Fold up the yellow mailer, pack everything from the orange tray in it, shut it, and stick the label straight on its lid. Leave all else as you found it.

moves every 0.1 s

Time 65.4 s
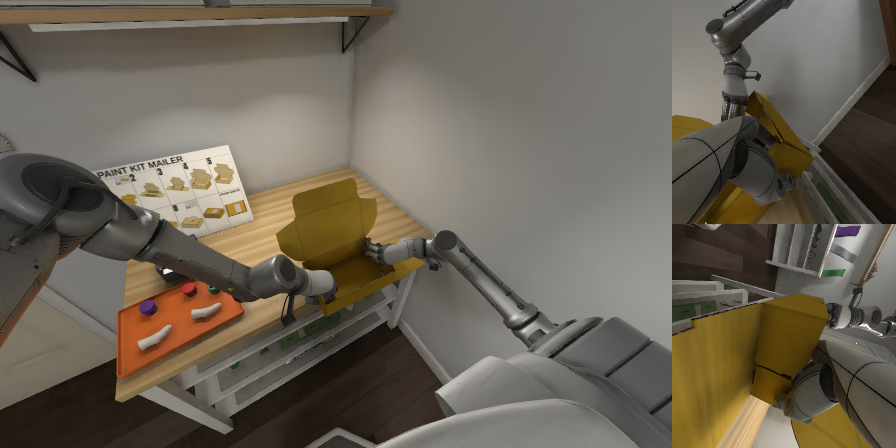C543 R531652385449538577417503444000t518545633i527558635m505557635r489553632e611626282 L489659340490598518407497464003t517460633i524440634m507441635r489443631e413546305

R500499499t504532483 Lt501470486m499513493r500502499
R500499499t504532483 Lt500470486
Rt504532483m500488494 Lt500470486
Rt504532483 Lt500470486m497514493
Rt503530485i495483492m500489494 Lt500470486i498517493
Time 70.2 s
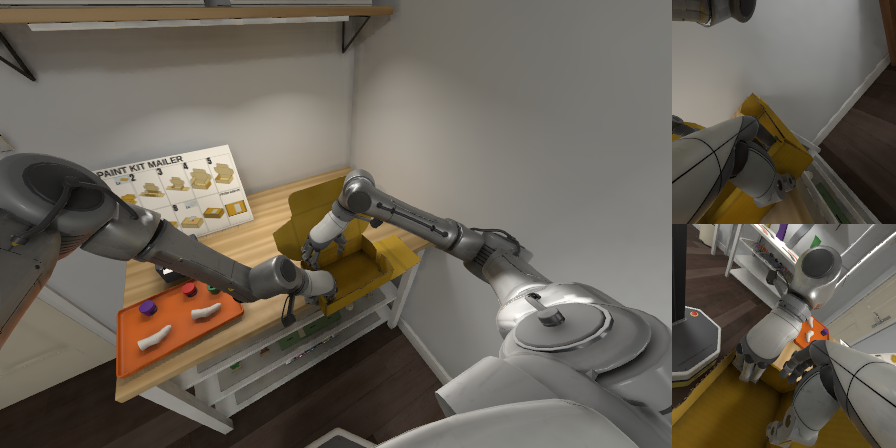C543 R494638360505599509412508453064t512511634i525590635m507591636r489591631e587605332 L489660340490598518407497464003t517461632i523440634m502443633r488445632e414546304

R490501494 Lt492470486
Lt492470486m501513493r500501500
R501499499500500500500 Lt492470486m499510495r500506497
Lt492470486m500512494
Lt490474488i499514494m502513493r500503498
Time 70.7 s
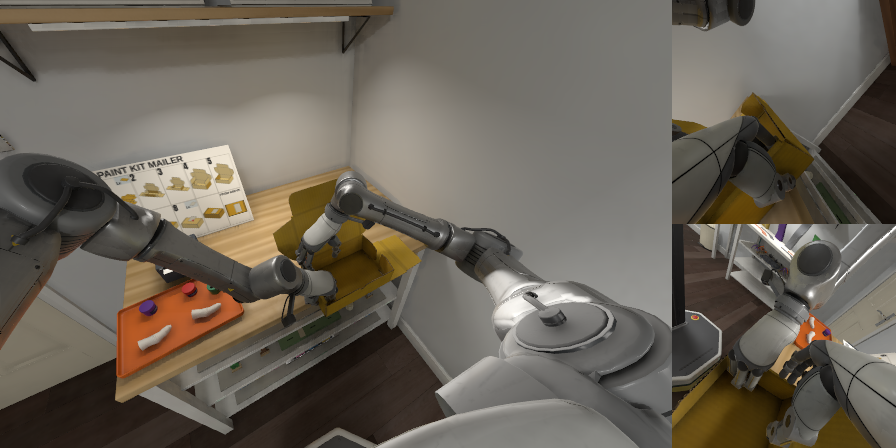C543 R491638359506600507412509453064t512511634i525590635m507591636r489591631e584606333 L489660340489598518407497464003t517461632i523440634m506443634r488445631e414546304

R498504499 Lt491480492i500511496m500508496r500502499
R497510500500498500500 Lt492476490i499512495
R498513500 Lt493472488i498514494
R499512500500498500500 Lt494469486i497515493m498510495r500503499
R500510499 Lt494469486
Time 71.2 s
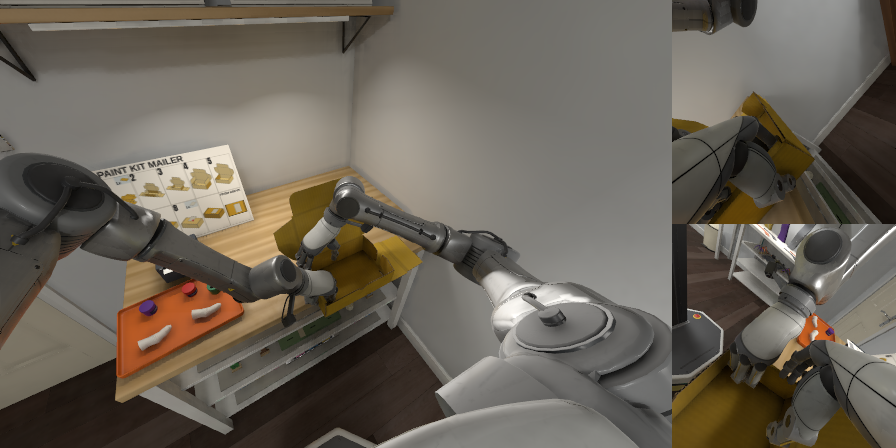C543 R491642359506600507413509451063t512511634i525590635m507590635r489591631e584607332 L489660340490598518407497464004t517461633i525441635m507443634r488445631e414546304

R501509499m500501500 Lt494469486m499511494
R502510499i500502500 Lt494469486
R503512500m500503501 Lt494469486i497516493
R504514500i500504501 Lt493469486
R504515501 Lt493469486
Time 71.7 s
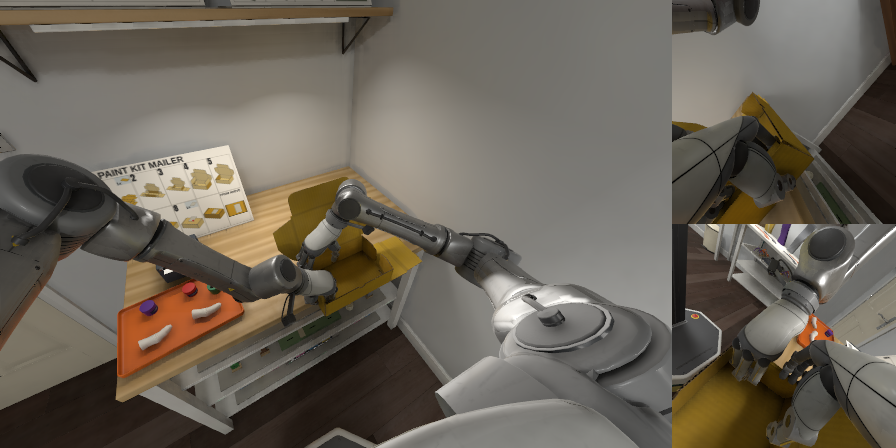C543 R491644360503600507413506450063t512511634i525589635m506590633r489591631e584608332 L489660341489598518407497463003t517461632i523441634m508443634r488445632e414547305

R504515500i500504500m500502503 Lt493469486
R503515500i500504500m500501504 Lt493469486
Lt493470486i499516492
R502514499i500504500m500500505 Lt493470486
Lt493470486r501503499
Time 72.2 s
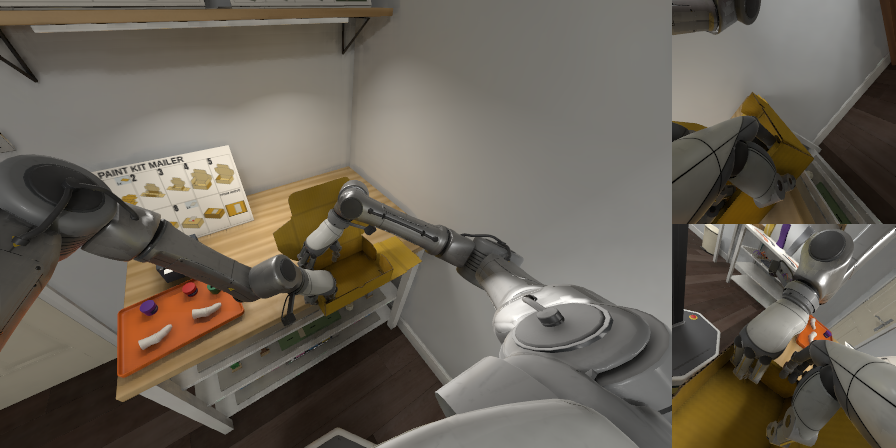C543 R491645361501600506413504450064t512511634i525590636m507592633r489591631e585609332 L489660341489598518407497464003t517461632i525440634m508443634r488445632e413547305

Rm500500505 Lt493470486i497516493
Lt493470486
R502515499i500504499 Lt493470486r500503499
R503517499 Lt493470486
R503519499 Lt492470486r500502499
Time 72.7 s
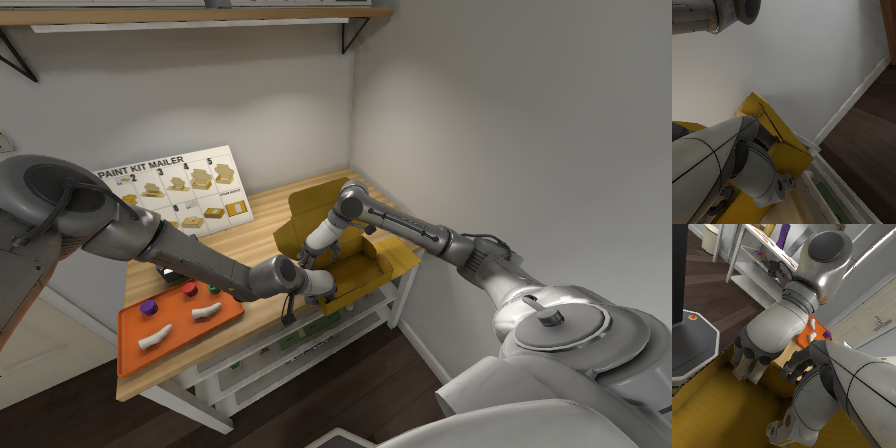C543 R491645361500600506413503450064t512511634i525591635m507591635r489591631e585609332 L489660341489598518407497464003t517461632i524440635m508442635r489444632e414547305

R503521500i500504500 Lt492470486m498512493
R503522500 Lt492470486
Rm499500504 Lt492470486r500503499
Lt492470486
R503522499 Lt492470486m499513492
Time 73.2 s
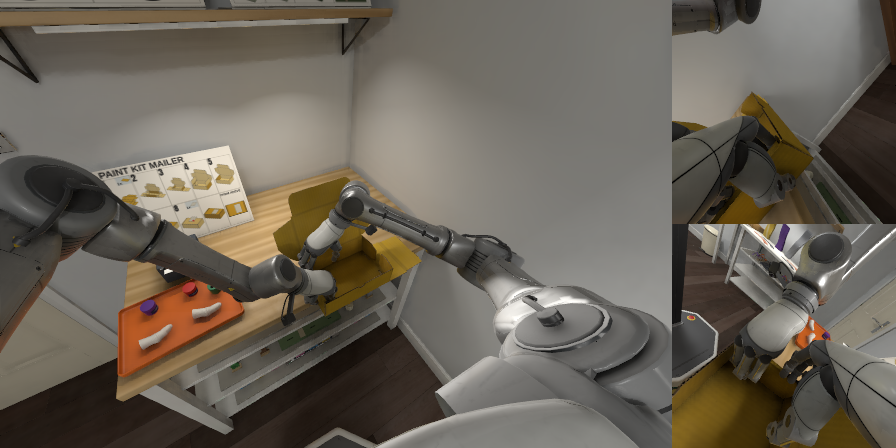C543 R491645362498600506414502450064t512511634i525591635m507591635r489591631e585609332 L488660342489598518407497464003t517461632i524440635m507442635r489444632e413547306

Lt492470486r500502499
Ri500503501 Lt492470487m498513493
Lt492470486m497512493
R503519499t500498500i500506501m499502505r500503500 Lt492470486
R502510498t499494500i500510500m498507505r500506500 Lt492471486m498513492
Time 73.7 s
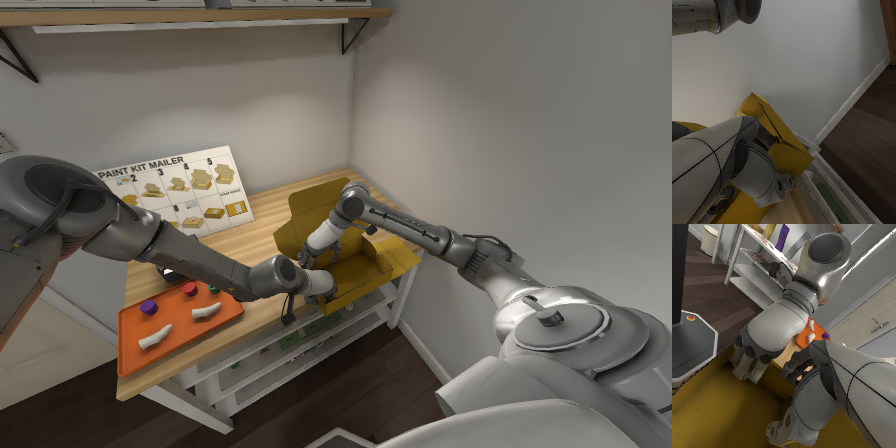C543 R491645362498600506414501450065t512511634i524591636m507592635r489592631e585609331 L488660342489598518407497464004t517461632i524440635m507442635r489444632e413547306

R500500497t499491500i500515499m498511504r500509500 Lt492471486
R497491497t498490500i501518498m499515502r500510500 Lt492470486
R497482497502501495500t498490500i501520497m499518499r500510500 Lt492470486m501513492
R502475498501502498500t498490500i501519495m500514497r500510500e499492506 Lt492470487i498518492m502512493r500502499
R513475500500504501500t499491499i500506498m501510496r500508500 L498500496t492471487m503513493r500501499
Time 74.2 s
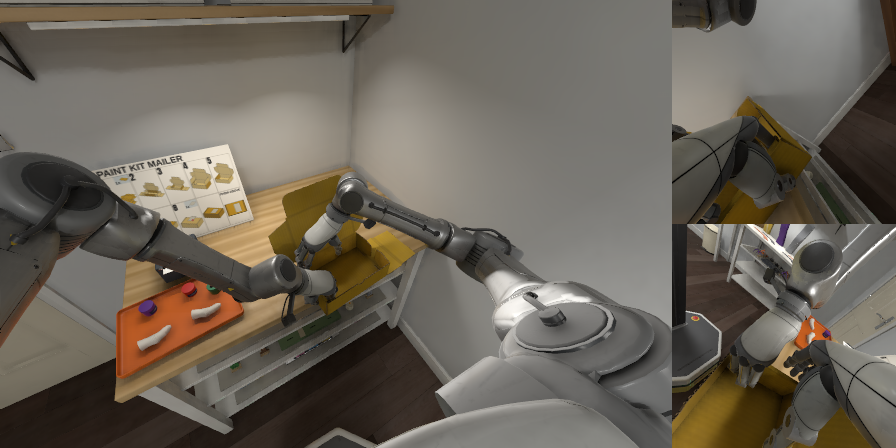C543 R492638360504600507413506451104t509495634i525618633m505613638r489607631e585606332 L489660340490598518407497464003t517461632i523439635m502444633r488447631e414546304

R532481507497507505500i499496502m501501498r500506500 L491500493t490474489i499516493m503512493r501500500
R549485514495510509500i500497501m501498499 L482500489t491479492i500514494m500509496
R559487518494513512500m501497500 L477500487t491475490i500515494m499510495r500502499
R562487519494514513500i500499500 L474500486t492472487i499516492m501512493
R561487518494514512500m500499500 L473500486500501500500t492470486m500512493
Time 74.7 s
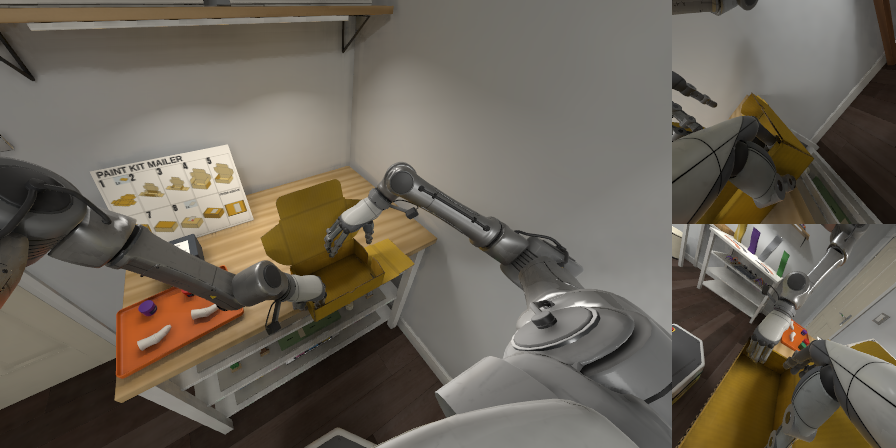C543 R515630366488599500406488468104t509490633i525613635m507613635r489613631e607601321 L480659336489598518407497464004t517462633i525441635m505443634r489445631e405546301

R555488516494512511500e531496472 L474501486t492470486i497514493r500504498
R541491512495509508500 L474500486t491473488i497511495m500510494
R530497506497508507500 L474500487t492471488i497512495m497509496
R525506495498512509500 L474501487t493469486i497514494m497510495r500506498
R527514483499517514500 L475501486499501500500t491473489i497512495r500505498
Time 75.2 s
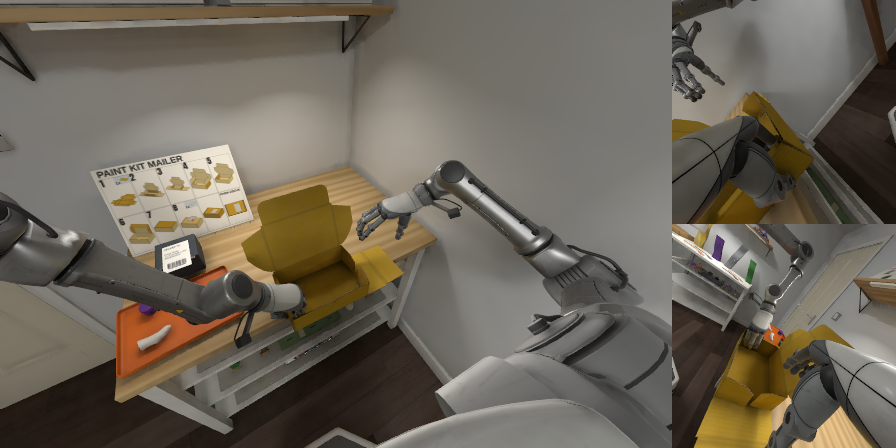C543 R535627370470595497405470487104t509490633i525612635m506613635r489613631e620601306 L467659329490598518407497464004t517461632i526440634m506443634r488445632e392546294

R532519474500522518500 L477500486t491478492i497510496r501504498
R534521471501524519500 L480500489t491475489i497513494m500511494r501503499
R530519474501522517500 L488501494500500500500t492472487i498515493m500512493r500503498
R523516480501517514500 Lt491474489i498514494m499511495
R513510489500510508500 Lt491480492i499510496m499508496r500503499
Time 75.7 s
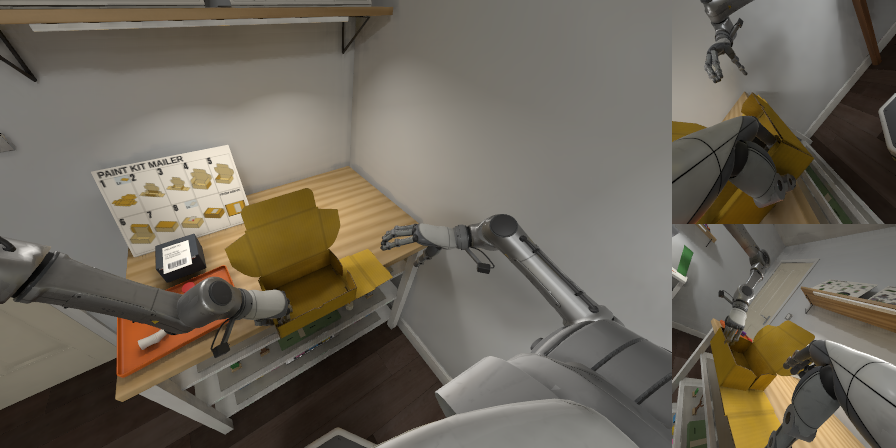C543 R549635360445582515420443519104t509490633i525612635m506613635r489613631e625616269 L459659326490598518406497466004t517461633i525440634m507443634r488445631e384547290

Lt491478491r500503499
Lt492475489i498513494m499510494r500504498
Lt493471487i497514493
Lt493470486i497515493m499511494
L500500499t493470486m500512494r501504498
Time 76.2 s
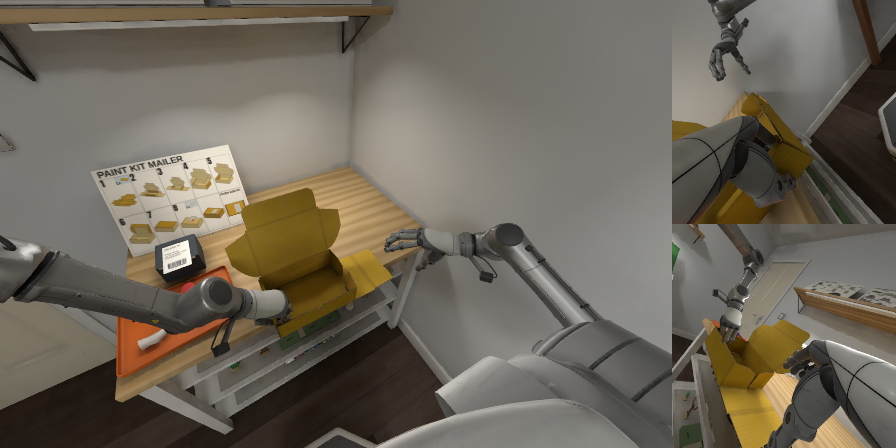C543 R550636359444581516422442522104t509490633i525612635m506613635r489613631e624617266 L459660326490598518406497466003t517461633i525440634m506443634r488445631e384547290

R499498498 Lt493470486
R499498497 Lt493470486m498511494
Lt493470487m498510495
Lt493470486m499511494
Lt493470486m500512493
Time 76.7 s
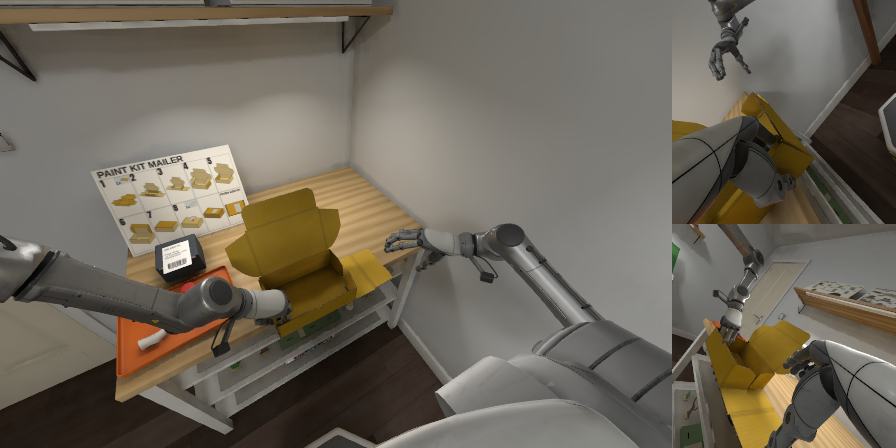C543 R550636358444581516422442522104t509490633i525612635m506613635r489613631e625617265 L459659326490598518406497465004t517461633i525440634m507443634r489445631e384547290

Lt496472488i497514494m499511494
R502502497501501501500 Lt496486495i498507497m498505497r500502499
R506505494501502501500 Lt500499500i500499500m499500500r500499500
R510510490501504502500 Lt500501500m500499500
R513513488501505502500 Lr500499500
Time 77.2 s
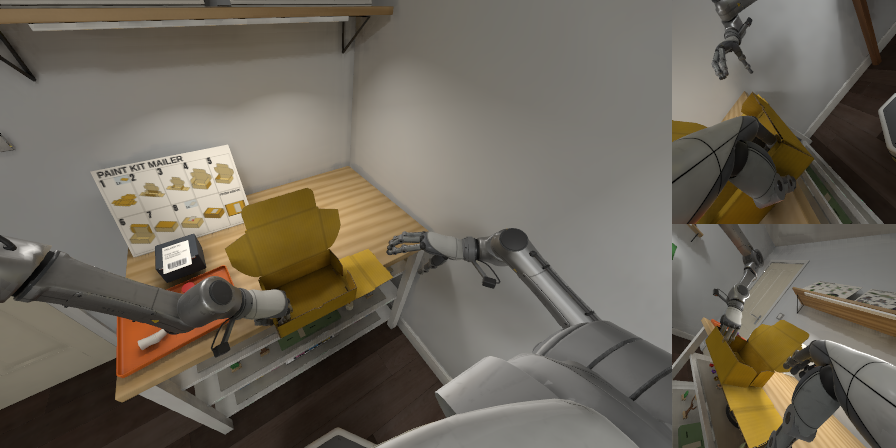C543 R552638357443580518424440524104t509490633i525612635m506613635r489613631e624618261 L459659326490598518406496465007t516463633i525439634m507442634r489444631e384547290

R515518486501506503500 Lt500500499i500499500m500499500r500499500
R517522484501506503500 Lt500501500m500498500r500498500
R516526485501506502500 L499491499t499504500i500494500m500494500r500494500
R512528487501505502500 L499477499t498509501i500489501m500487501r500491500
R508529491 L500464499t498512501i500486501m499485501r500487500
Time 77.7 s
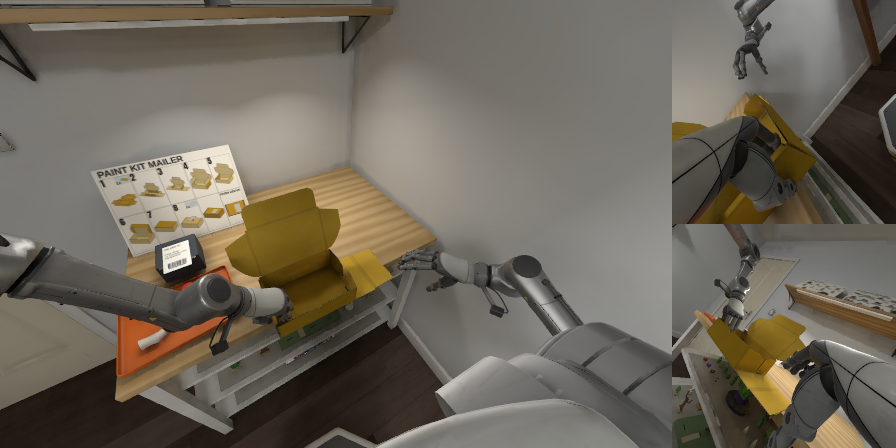C543 R560650350441577526429436530104t509490633i525612635m506613635r489613631e619623246 L459656326490598518406497466019t516468633i525432635m507434634r489438631e384543289

R505529494500501500500 L500457499t498512501i500488501m499486501r500483500e502459495
R503530497 L502461503499494499500t498511500i500489500m500488500r500488500e510459499
R501530498 L505471508496484499500t498510500i499490500m500489500r500487500e519464505
R500530499 L509482511493474498500t498510500i499490500m500489500r500486500e529471512
R500530499 L510490513492466498500i500493500
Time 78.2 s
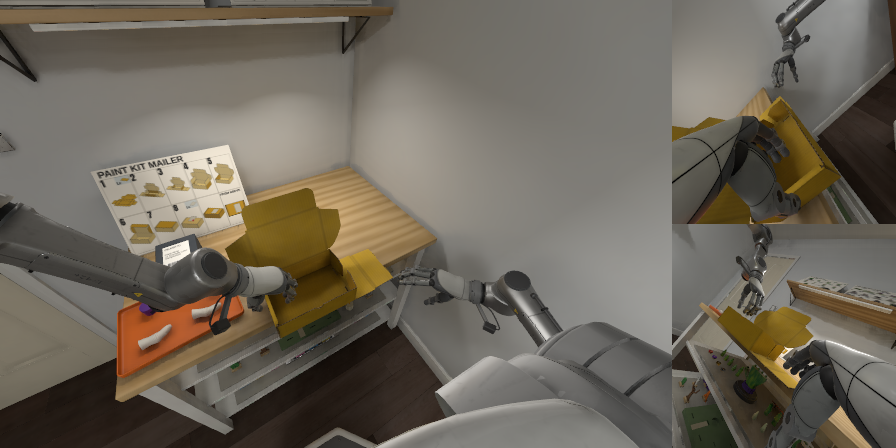C543 R561666349441576527430436531104t509490633i525612635m506613635r489613631e613629246 L462640329489599510415496448057t513486634i525413636m507413635r489415631e391524290

R500529499 L510495514492463498500t500503500
R500528499 L510498514492462498500
R498525500 L510500514492462498500
R496521501 L509502513492462498500e544488514
R494515504 L508509512493467499500e539497514
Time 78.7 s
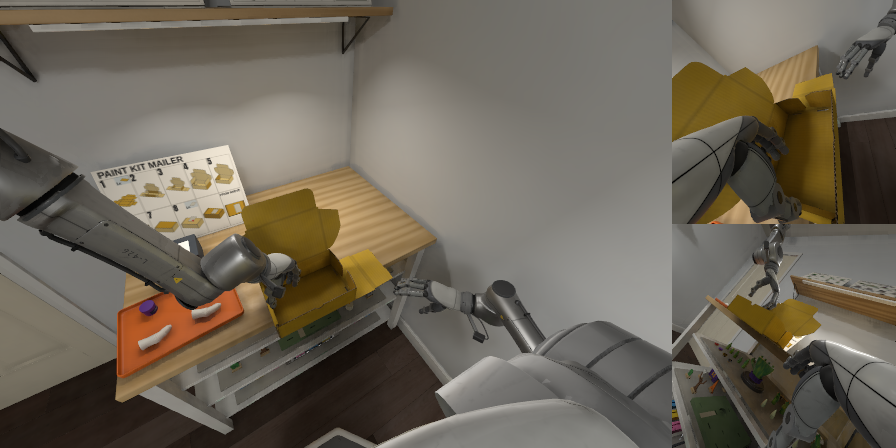C543 R560681349441577526430436531104t509490633i525612635m506613635r489613631e607633249 L467639335494599488465486407063t512489634i525410636m506409635r489409631e410516297

R493510507 L507519511495475499500e524516514
R490506510 L505530508497486499500e506534513
R488505510 L502539504500494500500e492549511
R488504510 L501539501e488549508
R489504510 L500531500e491539505
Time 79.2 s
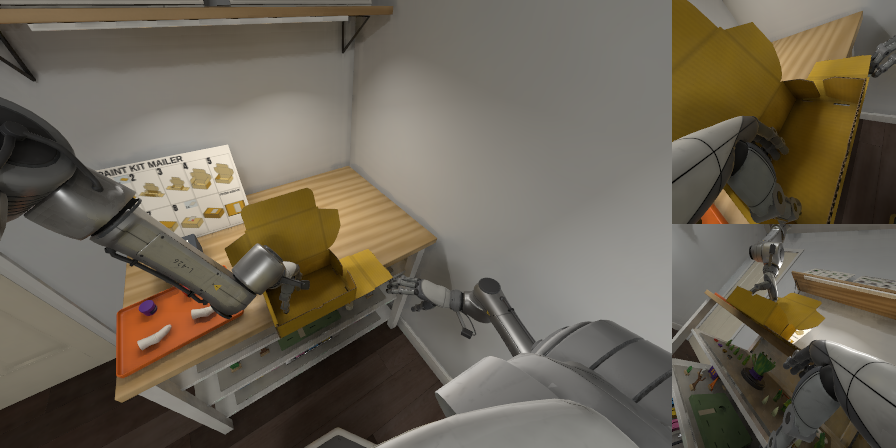C543 R556685354442577526430436531104t509490633i525612635m506613635r489613631e604636254 L469654339498598481489481402063t512489634i525410636m506409635r489409631e414532303

R490504509 L501523499e494530503
R491503508 L501518499e490528500
R494502505 L500512498e491523499
L499510497499500500500i500497500e496513500
R499499501 Lm500498501e500507501
